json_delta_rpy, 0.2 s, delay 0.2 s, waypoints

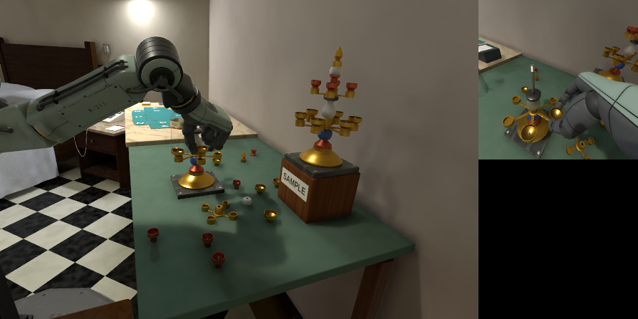R 460 151 140, -17 38 -91, 91 42 0, 13, tips 20 35 148, 20 79 149, 9 54 76, -13 52 67. Base. Camera 493 -496 366, 9 93 -37, 100 -8 5

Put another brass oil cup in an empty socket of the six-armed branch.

{"arm": {"position": {"x": -2.3, "y": -1.1, "z": -8.9}, "rotation": {"roll": 0.0, "pitch": -0.1, "yaw": 0.6}, "grip": 0.00, "thumb": {"thumb_x": 0.8, "thumb_y": 8.9, "thumb_z": -2.1}, "index": {"index_x": 0.9, "index_y": -7.3, "index_z": -1.5}, "middle": {"middle_x": 0.0, "middle_y": 0.1, "middle_z": 0.0}, "ring": {"ring_x": 0.0, "ring_y": 0.0, "ring_z": -0.1}}, "base": {"forward": 0.3, "left": 0.0, "turn_left": 0.0}}
